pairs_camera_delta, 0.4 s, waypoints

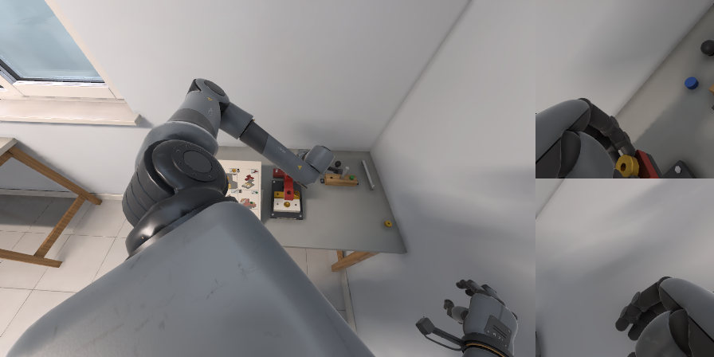R 473 294 443, 37 25 89, 67 -74 -7, 36, tips 17 20 123, 26 73 125, 6 73 124, -13 40 66. L 146 -35 769, -20 55 81, -9 82 -57, 19, tips 17 -30 123, 25 -65 124, 6 -65 124, -13 -40 63. Base. Head 50 55. Camera 1536, 0 -57 -82

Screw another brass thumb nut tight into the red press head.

R: position x=+0 y=+0 z=+0 thumb thumb_x=+0 thumb_y=+0 thumb_z=+0 index index_x=+0 index_y=+0 index_z=+0 middle middle_x=+0 middle_y=+0 middle_z=+0 ring ring_x=+0 ring_y=+0 ring_z=+0 | L: position x=-2 y=-1 z=+0 rotation rx=+0.1 ry=+25.3 rz=+35.7 grip=-15 thumb thumb_x=+0 thumb_y=-12 thumb_z=-3 index index_x=-1 index_y=+7 index_z=-1 middle middle_x=+0 middle_y=+5 middle_z=-1 ring ring_x=+0 ring_y=+0 ring_z=-3 | base forward=+0 left=+0 turn_left=+0.0
